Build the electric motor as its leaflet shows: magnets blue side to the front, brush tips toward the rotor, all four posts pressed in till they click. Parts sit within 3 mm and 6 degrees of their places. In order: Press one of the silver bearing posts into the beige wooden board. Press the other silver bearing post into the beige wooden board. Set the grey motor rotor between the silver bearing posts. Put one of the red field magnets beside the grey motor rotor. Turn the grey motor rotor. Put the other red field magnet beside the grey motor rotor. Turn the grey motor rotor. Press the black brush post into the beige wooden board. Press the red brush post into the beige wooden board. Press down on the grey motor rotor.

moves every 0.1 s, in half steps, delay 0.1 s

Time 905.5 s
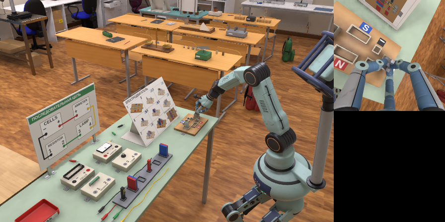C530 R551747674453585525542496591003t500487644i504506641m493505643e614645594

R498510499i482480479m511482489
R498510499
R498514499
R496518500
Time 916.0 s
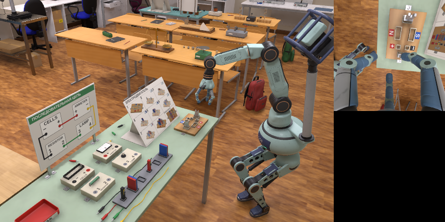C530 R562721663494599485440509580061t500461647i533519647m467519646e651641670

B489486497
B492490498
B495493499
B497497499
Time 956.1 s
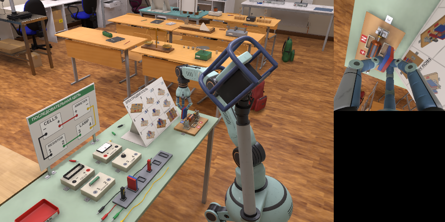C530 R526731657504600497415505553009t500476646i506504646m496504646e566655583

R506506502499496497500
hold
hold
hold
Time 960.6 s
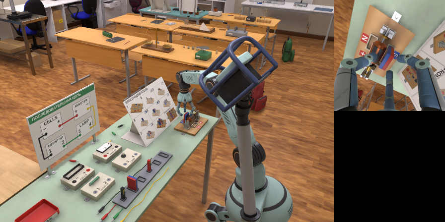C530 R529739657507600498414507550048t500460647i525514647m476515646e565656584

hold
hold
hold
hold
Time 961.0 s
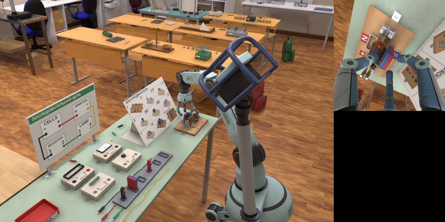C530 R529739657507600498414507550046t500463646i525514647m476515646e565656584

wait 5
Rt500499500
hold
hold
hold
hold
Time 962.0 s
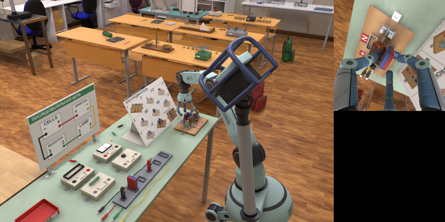C530 R529739657507600498414507550047t500462646i525514647m476515646e565656584

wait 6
R500500500
R498494499t500500501
R498484499
R495468496500502500500t500503500
R490454488500506500500t500506500i501500500m499500501
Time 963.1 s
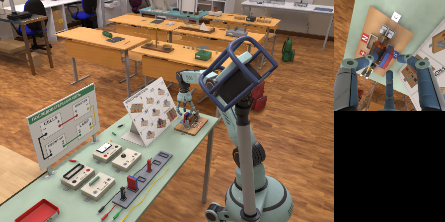C530 R529738657507600498414507550047t500462647i525514647m476515646e565656583

R476450463501512498500t500506500
R459454438499520497500t500506500
R447466414497528497500
R441478401498534495500
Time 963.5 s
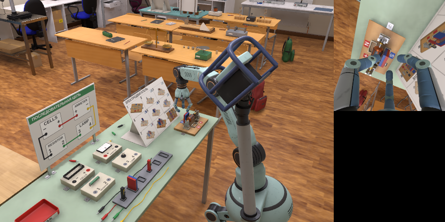C530 R524728649508600497419508558044t500469647i525514647m475515647e565653578

R438488393500536496500
R439492391499534497500
R441496390498534499500
R442498393498534499500
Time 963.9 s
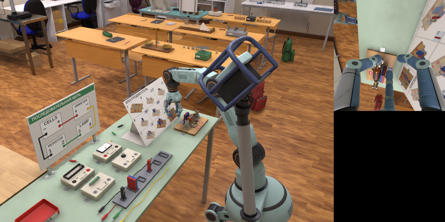C530 R511724627509599495436510576042t500471647i526515647m475515647e564648567

R443500391498534499500
R446504390498534499500
R447504392500534500500
R446504390500534500500
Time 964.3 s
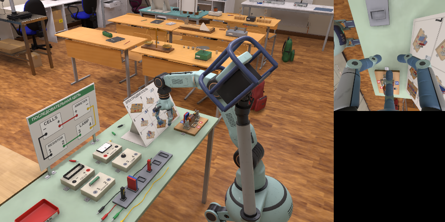C530 R499724603509599492457511590042t500471647i526515647m475515647e563645559

R448506388500534500500
R450506389499534502500
R450506389499532502500
R451506387499534502500
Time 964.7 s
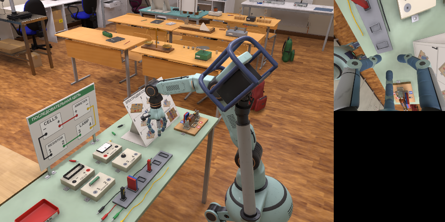C530 R487725579507599491482510598042t500471647i526515647m475515647e562644553

R451508387499534502500
R451510387499534504500
R453512388499534504500
R455514387499534504500
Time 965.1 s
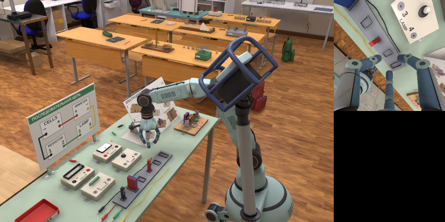C530 R476727554504599490506509599042t500471647i526515647m475515647e558645547

R455516387500534504500
R456520389500532504500
R461522400498530506500
R467524411498528506500
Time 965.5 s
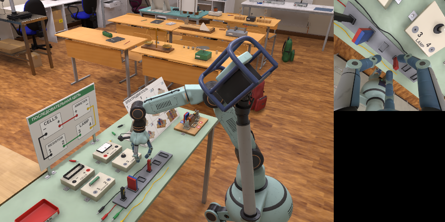C530 R467730530499600491531509595042t500471647i526515647m475515647e552648541

R474522428499522504500
R480518445499516504500
R486514463499510502500
R493510478499506502500
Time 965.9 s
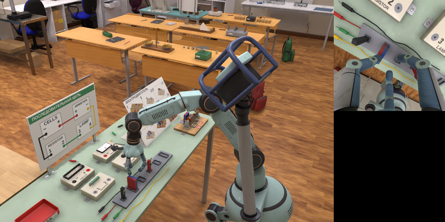C530 R461735513495599490546511588042t500471647i526515647m475515647e547651535

R495506490
hold
hold
hold
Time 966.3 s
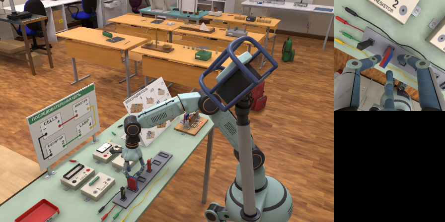C530 R460736510494599490548511587042t500471647i526515647m475515647e546652534

R505504498498500499500
R508508495
R506518496
R501526496t500506500i495497500m505497500
R499524497
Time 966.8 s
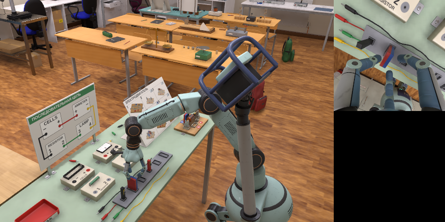C530 R461738509494599489548512587042t500471647i526515647m475515647e546652534

R501514498t500506500i495497500m505497500
R500506500t500506500i495497500m505497500
Rt500502499i498499499m502499499
Rt500506497i492496496m508495496
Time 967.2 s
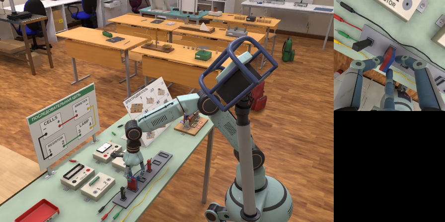C530 R461742509494599489548512587029t500478647i520511647m480511647e545652534

Rt500512494i485491491m516491491
Rt500519490i478487486m523486485
Rt500520489i479487486m521486485
Rt500522489i484487488m516487488
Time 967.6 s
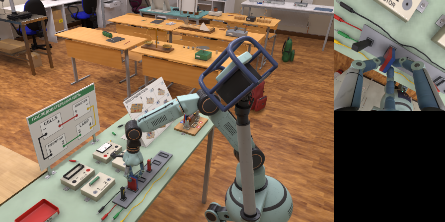C530 R461742509494599489548512587014t500480646i509509642m492509642e545653534

Ri487487491m513487490
Ri488487491
Rm513486490
R500498500
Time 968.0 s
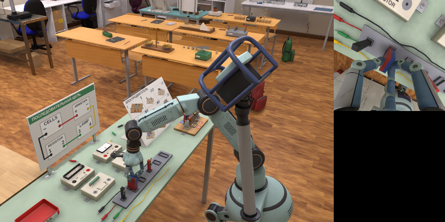C530 R461742509494599490548512587011t500480646i506509641m494509641e545653534

R500490500i487487489m514487489
R500480500
R500460500
R501440503
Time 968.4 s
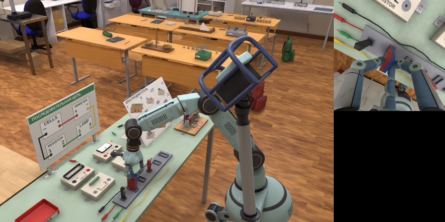C530 R461739509494599490548512587011t500480646i506509641m494509642e546652534

R510426519499506497500
R523418541499512497500
R541424567500518496500
R555434587500524496500
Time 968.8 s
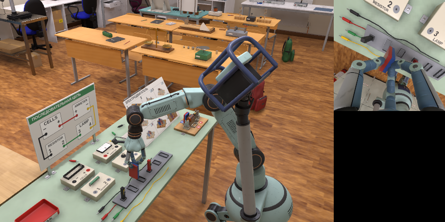C530 R466721518495599489555512582011t500480646i506509641m494509642e554646538

R559450597498530493500
R562462602500532494500
R565470606500532494500
R567476605500532494500
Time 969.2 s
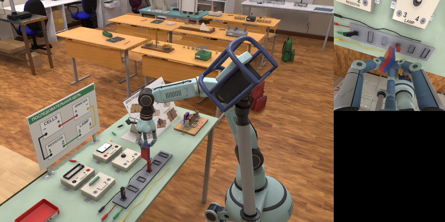C530 R479712539496599489573510568011t500480646i506509641m494509642e568640544

R569480605503532493500
R570484603505532493500
R572486604504534495500
R573488602504534495500
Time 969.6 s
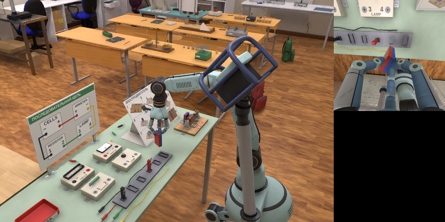C530 R492709559497600491586507551011t500480646i506509641m494509642e577637545

R574492603504534495500
R575494601504534495500
R574494603506534496500
R575496601506534496500
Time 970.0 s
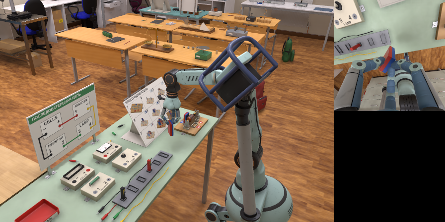C530 R508707581498600493596504527011t500480646i506509641m494509642e585635544

R577498602506536496500
R578500600508536497500
R577504602507536498500
R573508600507534498500
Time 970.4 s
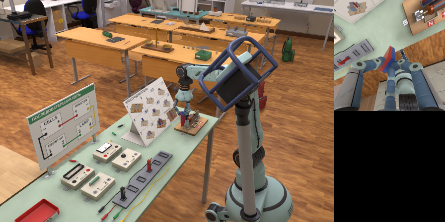C530 R525707603498600497600502501011t500480646i506509641m494509642e586635542

R571518602507534498500
R571530602505536498500
R564546597504534500500
R555562593504532501500
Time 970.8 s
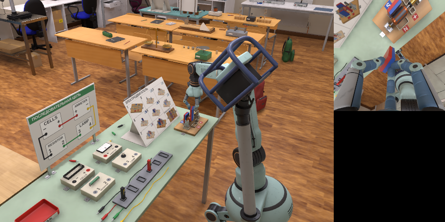C530 R540712625498600501597502475011t500480646i506509641m494509642e583636547

R539570583503528503500
R525568569503524503500
R514560552501518503500
R508550541501514503500
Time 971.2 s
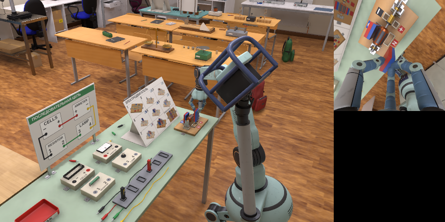C530 R548726641496600502590505457011t500480646i506509641m494509642e579639559

R503536527
R501522515504504501500
R500508506
hold
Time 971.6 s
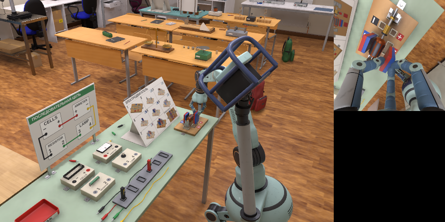C530 R548733647494600503587506452011t500480646i506509641m494509642e578642566

hold
R499498502500502500500
R497500503
R494502504
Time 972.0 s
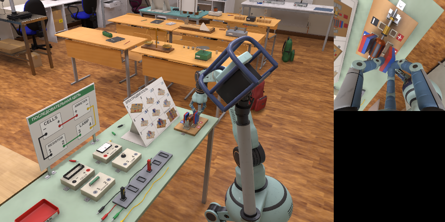C530 R548733647495600504587507451011t500480646i506509641m494509642e578642566

R492502505498500499500
R494504504
R494506504
R497508503
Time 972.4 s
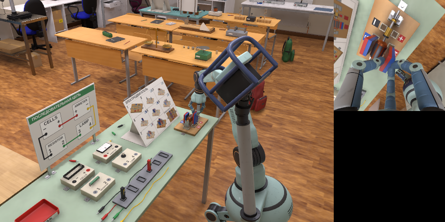C530 R547734648495600503587506451011t500480646i506509641m494509642e577643568

R497508501500502500500
R500510500
R500510500
R500510500
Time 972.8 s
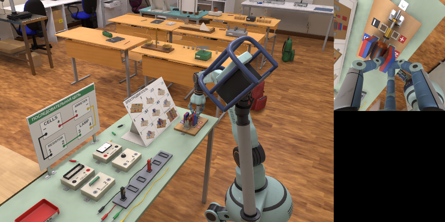C530 R546737648495600503587506450011t500480646i506509641m494509642e576644569

R500508500
R500508500
R500508500
R500508500
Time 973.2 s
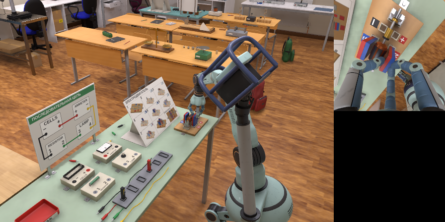C530 R546739648495600503587506450011t500480646i506509641m494509642e576644570

R500508500
hold
hold
R500500500
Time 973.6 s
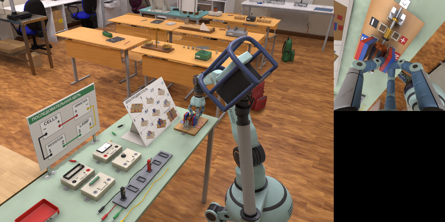C530 R546740648495600503587506450011t500481646i506509641m494509642e576644570

hold
hold
hold
R500500500t500511495i493493495m507493495
Rt500499500i499500500m501500500
